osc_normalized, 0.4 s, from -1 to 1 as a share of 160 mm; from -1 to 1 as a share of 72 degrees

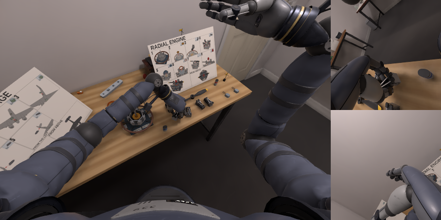R 454 -99 531, -11 99 5, 99 11 5, 96, tips 15 -12 123, 21 106 124, 4 106 125, -13 107 122, -28 104 102. L 508 -56 47, 16 -7 -98, 43 90 0, 19, tips 14 -29 124, 24 -63 125, 7 -63 125, -9 -40 60, -21 -39 54. Base. Head 0 54. Camera 123 0 625, 58 0 -81, 0 -100 0

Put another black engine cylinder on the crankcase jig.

[0.000, 0.000, 0.000, 0.000, 0.000, 0.000, -1.00, 0.000, 0.000, 0.000, 0.000, 0.000, 0.000, 0.000, 0.000, 0.000, 0.000, 0.000, 0.000, 0.000, 0.000, 0.000, 0.002, 0.002, 0.089, 0.000, 0.000, 0.000, 0.91, -0.008, 0.080, 0.044, 0.002, -0.033, 0.017, 0.004, -0.041, 0.019, -0.005, -0.005, -0.013, -0.002, -0.007, -0.008, 0.000, 0.000, 0.000, 0.000, 0.000]
